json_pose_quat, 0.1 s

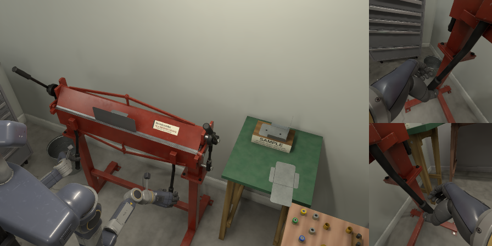R 540 -291 568, 72 8 -69, 8 -100 -3, 40, tips 15 19 124, 21 74 125, 4 74 125, -12 75 121, -27 77 109. L 540 286 570, 71 -8 -70, -10 -100 2, 40, tips 15 -19 124, 21 -74 125, 4 -74 125, -12 -75 122, -27 -77 109. Base. Camera -290 -723 1945, 66 28 -69, 39 -92 0
{"right": {"position": [0.540, -0.291, 0.568], "rotation": [0.029, -0.918, -0.029, -0.394], "gripper": 0.040, "thumb": [0.015, 0.019, 0.124], "index": [0.021, 0.074, 0.125], "middle": [0.004, 0.074, 0.125], "ring": [-0.012, 0.075, 0.121], "little": [-0.027, 0.077, 0.109]}, "left": {"position": [0.540, 0.286, 0.570], "rotation": [0.028, 0.921, -0.041, 0.387], "gripper": 0.040, "thumb": [0.015, -0.019, 0.124], "index": [0.021, -0.074, 0.125], "middle": [0.004, -0.074, 0.125], "ring": [-0.012, -0.075, 0.122], "little": [-0.027, -0.077, 0.109]}, "base": [0.000, 0.000, 0.000]}

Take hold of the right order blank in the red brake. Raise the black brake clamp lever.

{"right": {"position": [0.525, -0.299, 0.602], "rotation": [0.028, -0.907, -0.018, -0.420], "gripper": 0.039, "index": [0.021, 0.073, 0.125]}, "left": {"position": [0.523, 0.284, 0.607], "rotation": [0.024, 0.922, -0.073, 0.379]}}
